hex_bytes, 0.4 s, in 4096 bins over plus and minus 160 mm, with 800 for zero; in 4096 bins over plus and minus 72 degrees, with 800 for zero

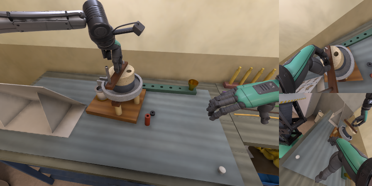R 290 323 222, 0 100 0, -99 0 13, 96, tips 15 -27 114, 21 120 115, 4 120 116, -13 121 113, -28 117 92. L -93 271 443, -1 100 -1, 3 -1 -100, 18, tips 16 -28 125, 24 -60 125, 6 -62 125, -10 -43 56, -22 -42 51. Base. Head 8 38. Camera 539, -1 68 73, 100 1 0

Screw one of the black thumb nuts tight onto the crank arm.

8008008008008008000008008008008008008008008008008008008008008008007FB8128037FF7F6C9AF70800800800800800800800800800800800800800800800800800800800800
